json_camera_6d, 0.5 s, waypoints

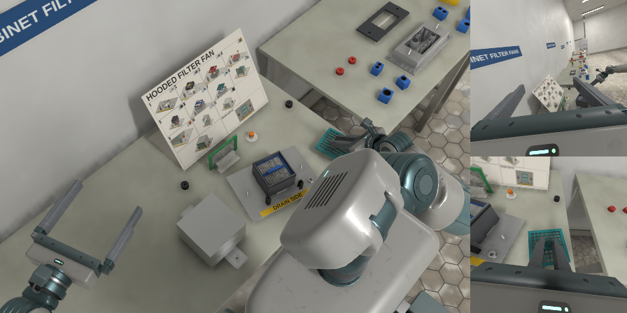R 339 -51 1455, -44 -9 89, 77 -54 32, 20. L -260 89 882, 38 -75 54, 92 38 -13, 128. Camera 1273, -1 -53 -85
{"right": {"position": [0.339, -0.051, 1.455], "rotation": [-0.456, -0.835, -0.308, 0.775, -0.542, 0.324], "gripper": 0.020}, "left": {"position": [-0.260, 0.089, 0.882], "rotation": [0.107, -0.549, -0.829, 0.917, 0.376, -0.131], "gripper": 0.128}}

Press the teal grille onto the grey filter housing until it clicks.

{"right": {"position": [0.223, -0.036, 1.370], "rotation": [-0.691, -0.514, -0.507, 0.242, -0.826, 0.509], "gripper": 0.010}, "left": {"position": [-0.260, 0.089, 0.882], "rotation": [0.107, -0.549, -0.829, 0.918, 0.375, -0.130], "gripper": 0.128}}
